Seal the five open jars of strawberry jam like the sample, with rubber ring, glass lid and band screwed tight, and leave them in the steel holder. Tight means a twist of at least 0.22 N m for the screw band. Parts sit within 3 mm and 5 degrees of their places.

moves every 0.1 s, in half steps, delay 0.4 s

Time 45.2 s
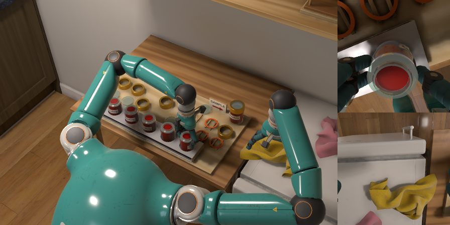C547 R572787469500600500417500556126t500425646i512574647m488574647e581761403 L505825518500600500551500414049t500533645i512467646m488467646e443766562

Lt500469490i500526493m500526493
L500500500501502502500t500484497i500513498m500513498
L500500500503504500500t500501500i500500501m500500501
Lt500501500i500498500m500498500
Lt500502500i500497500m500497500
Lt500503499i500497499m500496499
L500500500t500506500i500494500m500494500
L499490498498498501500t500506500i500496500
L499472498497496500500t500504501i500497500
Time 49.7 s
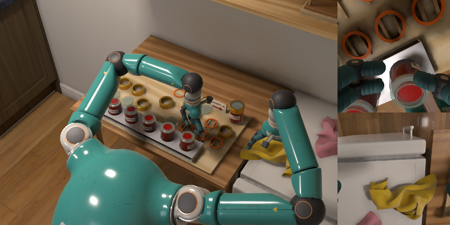C547 R572786469500600500417500556126t500425646i512574647m488574647e581761403 L510820528499600501541501409029t500529630i512483631m488483631e444767562

L508514514502506499500t500493500
L508514514500506500500t500497499
L508514514500504500500t500498498i500503498m500502499
L508514514500504500500t500498500i500501500m500500501
L509514511500504500500t500498499i500502499m500501499
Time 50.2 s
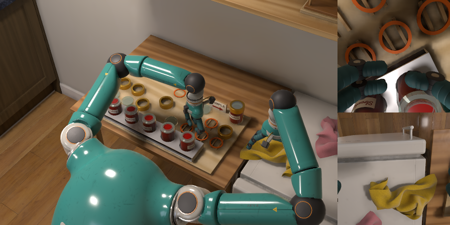C547 R572786469500600500417500556126t500425646i512574647m488574647e581761403 L513824532500600501538501407018t500520630i512485631m488486630e445770562

L507514510500504500500t500496499i500503499m500503499
L506514511500504500500t500499500i500499500m500499500e500502500
L506514511500504500500t500500501
L506512511500504500500
L506512508
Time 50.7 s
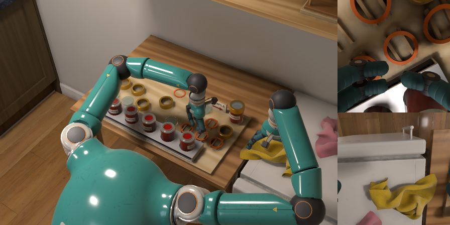C547 R572786469500600500417500556126t500425646i512574647m488574647e581761403 L515828535499600501533501406012t500516629i512487630m488487630e445772562

L505512506502502499500
L505512506502504499500
L505512506500504500500
L502512506
L501510504500502500500
